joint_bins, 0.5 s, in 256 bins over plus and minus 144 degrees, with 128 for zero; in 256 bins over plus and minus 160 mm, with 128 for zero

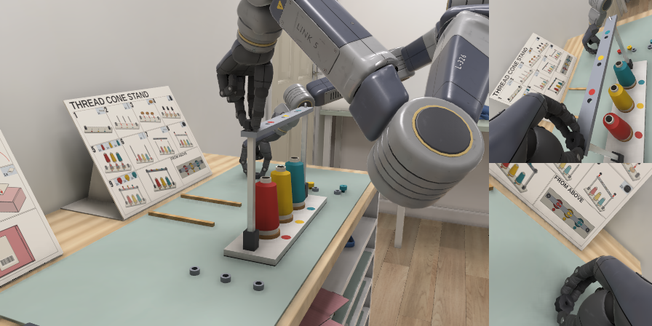R joints 40 68 -103 74 42 -45 52, 607 -186 22, 0 0 -100, 100 6 0, 19, tips 14 29 124, 24 64 126, 6 63 125, -10 40 62, -21 39 56. L joints 72 60 -55 110 83 -94 -21, 420 268 252, 1 -1 -100, -69 73 -1, 20, tips 15 -30 124, 24 -64 125, 5 -65 125, -10 -43 56, -22 -41 51. Torso joints 622. Base. Camera 117 961 372, 40 -88 -25, -91 -42 0

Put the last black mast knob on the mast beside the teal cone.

130 133 131 135 134 124 124 12 129 129 128 127 127 128 128 127 128 128 128 126 127 129 125 128 128 128 128 128 128 128 14 128 128 128 128 128 128 128 128 128 128 128 128 128 128 128 128 128 128 128
